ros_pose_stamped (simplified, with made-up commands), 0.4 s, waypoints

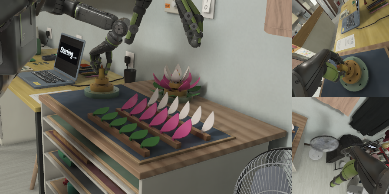R 422 -379 387, 0 -1 -100, 100 0 0, 96, tips 15 -12 123, 21 106 124, 4 106 125, -13 107 122, -28 104 102. L 287 514 110, -2 -1 -100, 83 -56 -1, 18, tips 15 -28 124, 25 -61 125, 6 -61 125, -10 -40 61, -21 -40 55. Base. Camera 334 -1085 493, 9 95 -29, 100 -8 4
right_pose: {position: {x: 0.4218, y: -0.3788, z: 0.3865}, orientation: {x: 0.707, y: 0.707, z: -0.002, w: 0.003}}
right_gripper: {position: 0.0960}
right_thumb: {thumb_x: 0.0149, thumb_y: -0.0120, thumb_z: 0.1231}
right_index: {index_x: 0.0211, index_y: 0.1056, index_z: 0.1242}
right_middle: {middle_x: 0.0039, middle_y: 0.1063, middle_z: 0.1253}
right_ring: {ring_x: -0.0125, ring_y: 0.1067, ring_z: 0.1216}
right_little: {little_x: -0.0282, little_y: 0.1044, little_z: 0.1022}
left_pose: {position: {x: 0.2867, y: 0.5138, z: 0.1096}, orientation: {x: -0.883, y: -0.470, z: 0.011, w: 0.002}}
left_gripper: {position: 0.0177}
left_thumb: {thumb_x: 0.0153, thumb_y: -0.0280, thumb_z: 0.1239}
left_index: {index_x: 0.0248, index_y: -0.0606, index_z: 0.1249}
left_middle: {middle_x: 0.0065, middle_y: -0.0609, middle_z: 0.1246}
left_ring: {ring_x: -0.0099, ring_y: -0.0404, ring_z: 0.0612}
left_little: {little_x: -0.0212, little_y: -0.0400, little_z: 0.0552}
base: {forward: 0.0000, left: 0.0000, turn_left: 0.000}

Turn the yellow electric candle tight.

left_pose: {position: {x: 0.2865, y: 0.5140, z: 0.1092}, orientation: {x: -0.884, y: -0.468, z: 0.012, w: 0.002}}
left_gripper: {position: 0.0033}
left_thumb: {thumb_x: 0.0173, thumb_y: -0.0540, thumb_z: 0.1141}
left_index: {index_x: 0.0217, index_y: -0.0476, index_z: 0.1199}
left_middle: {middle_x: 0.0054, middle_y: -0.0485, middle_z: 0.1188}
left_ring: {ring_x: -0.0099, ring_y: -0.0414, ring_z: 0.0572}
left_little: {little_x: -0.0214, little_y: -0.0411, little_z: 0.0522}
base: {forward: -0.0001, left: 0.0000, turn_left: 0.000}
